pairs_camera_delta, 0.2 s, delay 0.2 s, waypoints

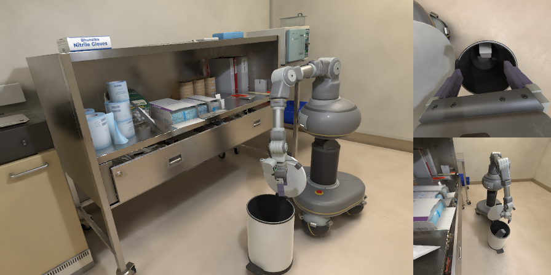R 383 255 1249, 19 94 29, -39 34 -85, 94. Camera 1180, -9 -93 -35

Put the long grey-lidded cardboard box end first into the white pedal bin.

position x=-1 y=-18 z=-8 rotation rx=+0.3 ry=+0.2 rz=-0.2
